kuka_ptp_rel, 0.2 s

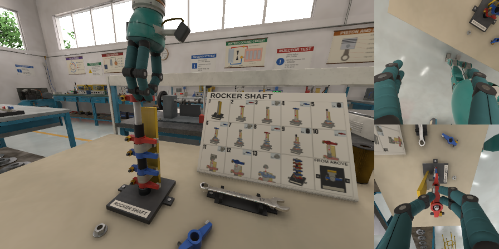R joints 107 11 -59 51 89 -98 -106, 503 120 269, 0 10 -99, -98 20 2, 5, tips 0 -11 145, 12 11 146, -12 12 146. L joints 90 115 -54 126 -58 102 -42, 271 381 344, 0 1 -100, 16 -99 -1, 126, tips 0 75 145, 12 -74 147, -12 -74 147. Torso joints 480. Base. Head 5 15. Camera 201 8 283, 96 8 -26, 9 -100 0

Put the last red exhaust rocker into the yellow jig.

R: PTP_REL {A1 -0.64, A2 0.01, A3 -0.17, A4 0.43, A5 -0.35, A6 0.41, A7 0.11}
R: GRIP(0.0)
